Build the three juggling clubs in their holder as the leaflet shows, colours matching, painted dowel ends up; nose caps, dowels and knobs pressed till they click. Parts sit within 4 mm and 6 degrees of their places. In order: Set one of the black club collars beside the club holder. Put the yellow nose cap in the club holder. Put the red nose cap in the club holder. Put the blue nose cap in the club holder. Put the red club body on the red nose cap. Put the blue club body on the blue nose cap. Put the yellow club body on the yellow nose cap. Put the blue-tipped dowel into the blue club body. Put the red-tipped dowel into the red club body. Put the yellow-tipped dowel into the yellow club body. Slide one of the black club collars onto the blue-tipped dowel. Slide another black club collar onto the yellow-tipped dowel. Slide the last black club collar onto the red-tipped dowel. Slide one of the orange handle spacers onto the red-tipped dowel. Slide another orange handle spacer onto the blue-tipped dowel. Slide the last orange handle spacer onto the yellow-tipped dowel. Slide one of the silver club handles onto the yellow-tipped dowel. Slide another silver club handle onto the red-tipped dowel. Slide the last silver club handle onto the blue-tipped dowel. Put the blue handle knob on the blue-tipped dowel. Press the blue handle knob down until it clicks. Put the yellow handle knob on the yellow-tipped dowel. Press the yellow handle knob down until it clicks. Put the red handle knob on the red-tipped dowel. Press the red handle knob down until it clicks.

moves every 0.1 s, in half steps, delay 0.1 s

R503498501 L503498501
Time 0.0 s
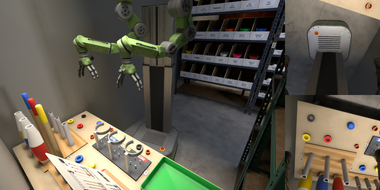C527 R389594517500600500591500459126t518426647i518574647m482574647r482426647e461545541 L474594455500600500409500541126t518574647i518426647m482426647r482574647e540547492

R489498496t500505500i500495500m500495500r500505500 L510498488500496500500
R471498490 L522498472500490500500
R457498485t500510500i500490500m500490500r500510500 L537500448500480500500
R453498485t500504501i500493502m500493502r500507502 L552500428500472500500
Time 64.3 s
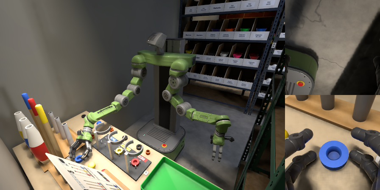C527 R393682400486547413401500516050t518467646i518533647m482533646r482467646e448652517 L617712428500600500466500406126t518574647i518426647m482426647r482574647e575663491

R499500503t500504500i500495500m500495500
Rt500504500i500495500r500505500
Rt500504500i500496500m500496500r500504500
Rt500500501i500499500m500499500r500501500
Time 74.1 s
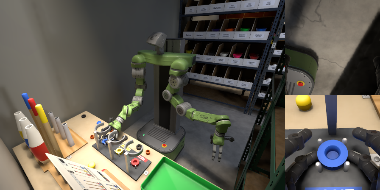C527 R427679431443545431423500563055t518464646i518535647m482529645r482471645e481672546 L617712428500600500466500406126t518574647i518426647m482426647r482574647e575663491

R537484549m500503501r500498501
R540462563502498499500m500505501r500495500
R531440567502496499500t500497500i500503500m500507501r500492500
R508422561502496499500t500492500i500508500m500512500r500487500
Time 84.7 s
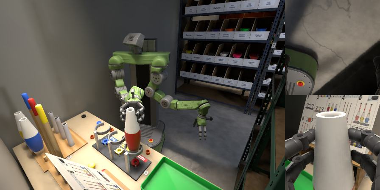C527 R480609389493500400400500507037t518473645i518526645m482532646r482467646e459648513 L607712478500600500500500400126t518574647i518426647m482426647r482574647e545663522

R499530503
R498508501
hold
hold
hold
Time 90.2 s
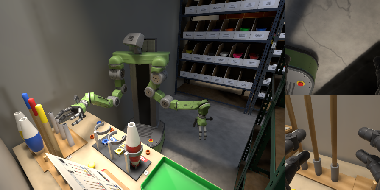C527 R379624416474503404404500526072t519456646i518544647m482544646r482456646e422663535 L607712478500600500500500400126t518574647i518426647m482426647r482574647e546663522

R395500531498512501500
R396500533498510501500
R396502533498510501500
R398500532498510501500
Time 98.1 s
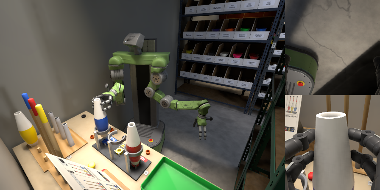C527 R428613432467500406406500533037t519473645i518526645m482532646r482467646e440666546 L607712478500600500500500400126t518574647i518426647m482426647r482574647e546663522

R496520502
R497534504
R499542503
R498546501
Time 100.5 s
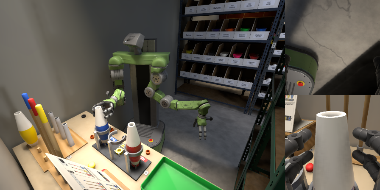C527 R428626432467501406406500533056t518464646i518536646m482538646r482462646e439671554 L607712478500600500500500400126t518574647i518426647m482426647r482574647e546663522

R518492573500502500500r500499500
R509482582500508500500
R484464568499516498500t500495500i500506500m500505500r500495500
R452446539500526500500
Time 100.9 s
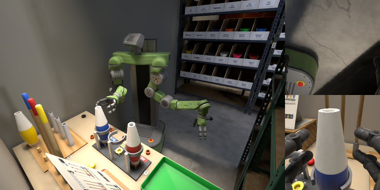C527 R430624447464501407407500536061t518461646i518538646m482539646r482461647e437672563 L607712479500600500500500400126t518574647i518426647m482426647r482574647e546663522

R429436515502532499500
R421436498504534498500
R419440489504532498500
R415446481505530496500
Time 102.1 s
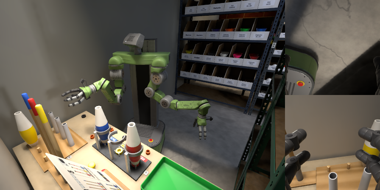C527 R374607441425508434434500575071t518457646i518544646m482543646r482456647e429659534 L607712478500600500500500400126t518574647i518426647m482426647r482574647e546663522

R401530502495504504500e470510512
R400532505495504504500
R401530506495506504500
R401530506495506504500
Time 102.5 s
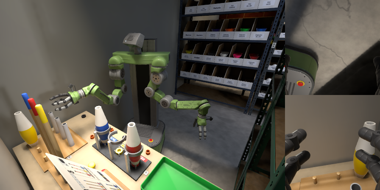C527 R352613442423504437437500577071t518457646i518544646m482543646r482456647e423660535 L607712478500600500500500400126t518574647i518426647m482426647r482574647e546663522

R401528506497504504500
R401528506497504504500
R402526508497504504500
R405524506499504503500
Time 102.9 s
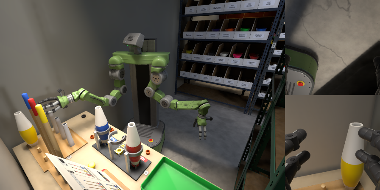C527 R331619442420501439439500580071t518457646i518544646m482543646r482456647e415661534 L607712478500600500500500400126t518574647i518426647m482426647r482574647e546663522

R416520506
R429516506500504500500
R452512506
hold
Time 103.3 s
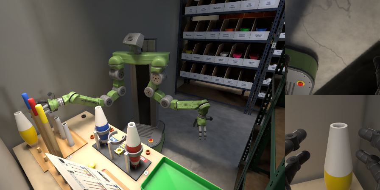C527 R314623443419501442442500581071t518457646i518544646m482543646r482456647e408659532 L607712478500600500500500400126t518574647i518426647m482426647r482574647e546663522

hold
hold
hold
hold
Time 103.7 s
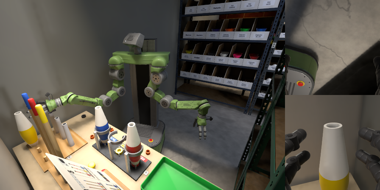C527 R313624444419501442442500581071t518457646i518544646m482543646r482456647e408659532 L607712478500600500500500400126t518574647i518426647m482426647r482574647e546663522

R481512489498500501500i500499500r500501500
R464524477t500501500m500499500
R458532474t500505500i500494500m500493500r500506500
R461532475t500502500i500498500m500498500r500502500
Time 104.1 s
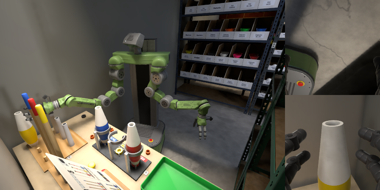C527 R306628439419500442442500581068t518458646i518542646m482542646r482458647e404658529 L607712478500600500500500400126t518574647i518426647m482426647r482574647e546663522

R470524479t500503500i500495500m500496500r500504500
R479514488t500502500m500498500
R488506495t500508500i500492500m500492500r500508500
Rt500512500i500488500m500488500r500512500
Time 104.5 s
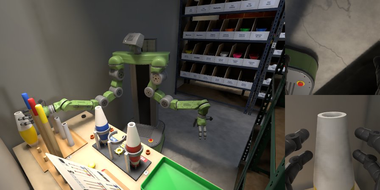C527 R301632436419500442442500581059t518463646i518537646m482537646r482462647e401657527 L607712478500600500500500400126t518574647i518426647m482426647r482574647e546663522

R500500500t500511500i500489500m500489500r500512500
Rt500500499i500497500m500496500r500504499
Rt500500499i500496499m500491498r500509498
hold
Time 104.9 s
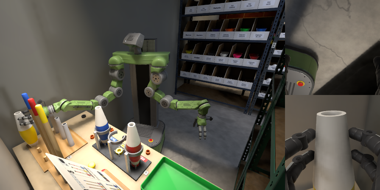C527 R301632436419500442442500581043t518470645i518529646m482534647r482465647e401657526 L607712478500600500500500400126t518574647i518426647m482426647r482574647e546663522

Rr500509498
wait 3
R501500502
hold
hold
R501476502t500504499i500493498m500487497r500514497
R503450501t500516496i500476492m500470491r500531491
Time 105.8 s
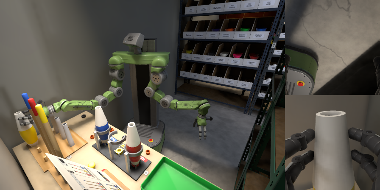C527 R301631436419500442442500581042t518470645i518528646m482534646r482465647e401657526 L607712478500600500500500400126t518574647i518426647m482426647r482574647e546663522

R511422499498496501500t500528489i500460481m500454479r500547479
R524416495500492500500t500531487i500457477m500450475r500551474
R553430485500486500500
R582456476500478500500
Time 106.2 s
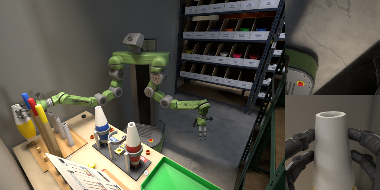C527 R307615434422500437437500578037t518473645i518526645m482532646r482467646e401651525 L607712478500600500500500400126t518574647i518426647m482426647r482574647e546663522

R595472471500474500500r500550475
R599476469500474500500
R598482468500474500500
R598484468498476501500
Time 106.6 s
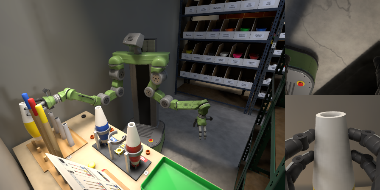C527 R329610426436500424424500564037t518473645i518526645m482532646r482467646e408652526 L607712478500600500500500400126t518574647i518426647m482426647r482574647e546663522

R599484469500478500500
R599482469500480500500
R600480471500482500500
R600480471500486500500
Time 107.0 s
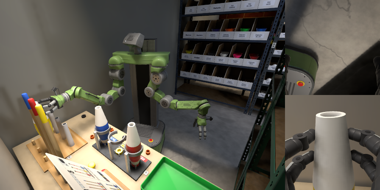C527 R351607419447500415415500553037t518473645i518526645m482532646r482467646e414653526 L607712478500600500500500400126t518574647i518426647m482426647r482574647e546663522

R599482474500488500500
R599480476500490500500
R599480480500492500500
R601478484
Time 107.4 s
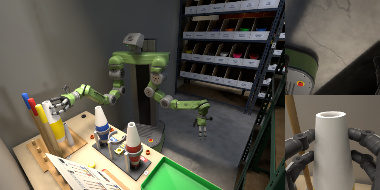C527 R373603413453500412412500547037t518473645i518526645m482532646r482467646e422652525 L607712478500600500500500400126t518574647i518426647m482426647r482574647e546663522

R602480486500496500500
R603480487
R602480490500496500500
R601478493500494500500
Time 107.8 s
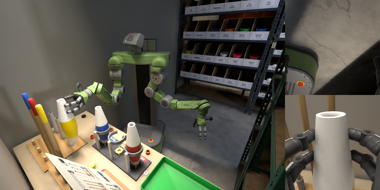C527 R396599410455500410410500545037t518473645i518526645m482532646r482467646e431651523 L607712478500600500500500400126t518574647i518426647m482426647r482574647e546663522

R603478496499492498500
R602478499499492498500
R601478502500490500500
R601478502500486500500
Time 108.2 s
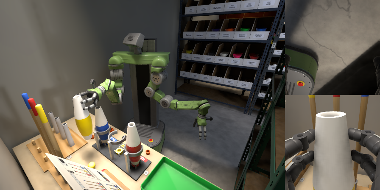C527 R419594409461500408408500539037t518473645i518526645m482532646r482467646e440649521 L607712478500600500500500400126t518574647i518426647m482426647r482574647e546663522

R600478504500482500500
R599478507500480500500
R601482506498478501500
R597490506500478500500
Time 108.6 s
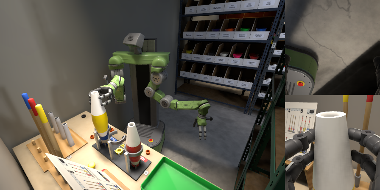C527 R442590410474499403403500526037t518473645i518526645m482532646r482467646e446647521 L607712478500600500500500400126t518574647i518426647m482426647r482574647e546663522

R577520507500482500500
R555554507500486500500
R526578503
R505584502
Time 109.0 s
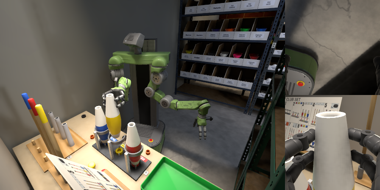C527 R454600411484500401401500516037t518473645i518526645m482532646r482467646e448653526 L607712478500600500500500400126t518574647i518426647m482426647r482574647e546663522

R499574503
R499556503
R499528503
R498508501
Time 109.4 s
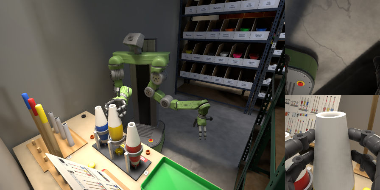C527 R455613411484500401401500516037t518473645i518526645m482532646r482467646e447660531 L607712478500600500500500400126t518574647i518426647m482426647r482574647e546663522

hold
hold
R499498503
hold
hold
R497496504
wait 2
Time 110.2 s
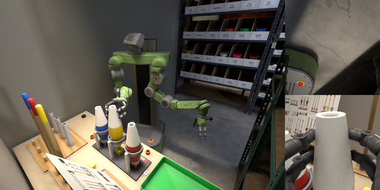C527 R454613411484500401401500516037t518473645i518526645m482532646r482467646e447660531 L607712478500600500500500400126t518574647i518426647m482426647r482574647e546663522

hold
R498500501
R496506502499500498500
R496520502
R498534501
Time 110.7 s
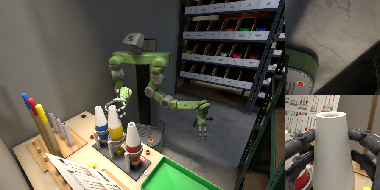C527 R454615411484500401401501516037t518473645i518526645m482532646r482467646e446661532 L607712478500600500500500400126t518574647i518426647m482426647r482574647e546663522

R498542501
R499546503
R499538503
R499526503
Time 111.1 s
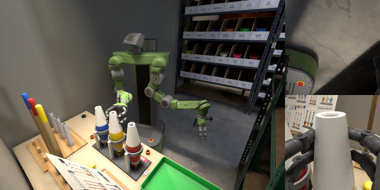C527 R454624411484500401401501516037t518473645i518526645m482532646r482467646e445665535 L607712478500600500500500400126t518574647i518426647m482426647r482574647e546663522

R499514503
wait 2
Rt500516495i500477492m500472492r500528492
Rt499500500i500499500m500499500r500501500
Rt500499500i500501500m500501500r500499500
Rt500499500i500501500m500501500r500499500
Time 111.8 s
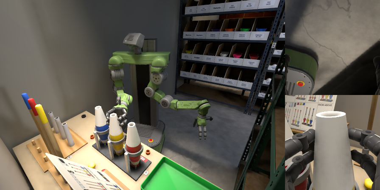C527 R454626411484500401401501516042t518471645i518528646m482535646r482465646e445666536 L607712478500600500500500400126t518574647i518426647m482426647r482574647e546663522

Rt500499500i500501500m500501500r500499500
Rt500498500i500501500m500501500r500498500
Rt500496500i500503500m500503500r500497500
Rm500503500r500497500
Rt500498500m500502500r500499500
Rt500498500i500505500m500499500r500501500
R501496520t500495501i500507501m500501500r500499500
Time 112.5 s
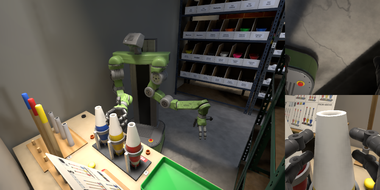C527 R454626411484500401401501516049t518466645i518532646m482538646r482462646e445666536 L607712478500600500500500400126t518574647i518426647m482426647r482574647e546663522

R506498553r500499500
R509488573
R507470577500500500500i500502500
R496446551502500499500t500505500i500495500m500495500r500505500
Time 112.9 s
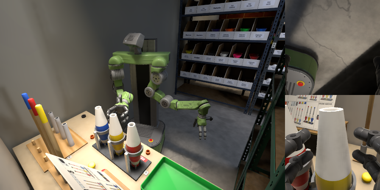C527 R456623424484500401401501516060t518462646i518538647m482539646r482461646e444668545 L607712478500600500500500400126t518574647i518426647m482426647r482574647e546663522

R480422514i500495500e504462480 Le500502500
R463412484502502499500i500495500r500505500
R446420471502506499500t500504500i500495500m500495500r500505500
R430436467500508500500t500501500i500499500m500499500r500501500
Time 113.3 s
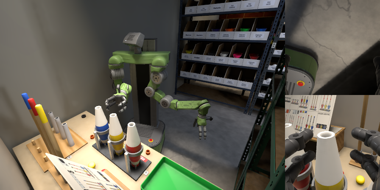C527 R450609423483501401401501517051t518467646i518533647m482534646r482466646e444659537 L607712478500600500500500400126t518574647i518426647m482426647r482574647e546663522

R418450464500508500500t500508499i500488498m500488498r500512498
R412462461t500501500i500498500m500498500r500502500
R410472457498502501500t500506499i500491498m500491498r500509498
R409480455t500498501i500504501m500503501r500497501
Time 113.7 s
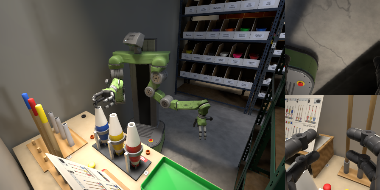C527 R433599414479501402402501521039t518471646i518527646m482527646r482472646e439653528 L607712478500600500500500400126t518574647i518426647m482426647r482574647e546663522

R408488454500498500500
R407494456500500500500i500505501
R405500460500504500500
R404508463500506500500
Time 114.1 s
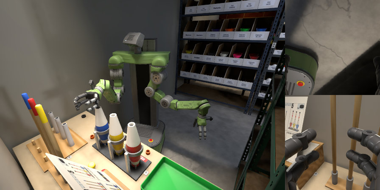C527 R413596404478501402402500522043t518470647i518530647m482529646r482470646e431648520 L607712478500600500500500400126t518574647i518426647m482426647r482574647e546663522

R404512467500508500500
R405516469500510500500
R407518470498512501500
R416516474498510501500
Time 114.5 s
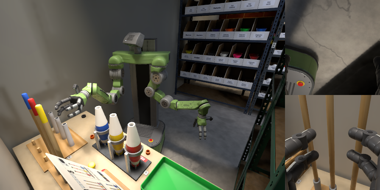C527 R392599396473502404404500527044t518470647i518530647m482530646r482470646e423645515 L607712478500600500500500400126t518574647i518426647m482426647r482574647e546663522

R430512481497508499500
R454508487497506499500
R480504496
R496500502
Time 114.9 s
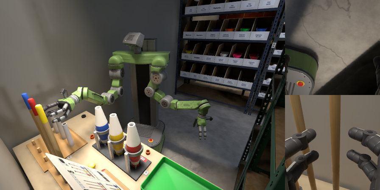C527 R379601392468501405405500532044t518470647i518530647m482530646r482470646e419643513 L607712478500600500500500400126t518574647i518426647m482426647r482574647e546663522

R499500503
hold
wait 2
R498500501
hold
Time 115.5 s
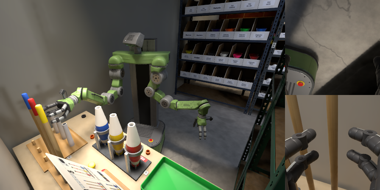C527 R379602392467501405405500533044t518470647i518530647m482530646r482470646e419643513 L607712478500600500500500400126t518574647i518426647m482426647r482574647e546663522

R499500503
hold
hold
R491498478t500502500i500497500m500498500r500502500
R483498452498500501500t500503499i500495499m500496499r500505499
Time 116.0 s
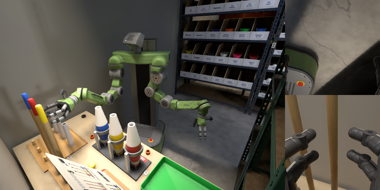C527 R379602390468501405405500532043t518470647i518530647m482529646r482470646e419642511 L607712478500600500500500400126t518574647i518426647m482426647r482574647e546663522

R483496452499502503500t500502500i500498500m500498500r500502500
R489496468t500506500i500494500m500494500r500506500
R495496485t500511501i500490501m500490501r500510501
R496498497t500512500i500489500m500489500r500511500
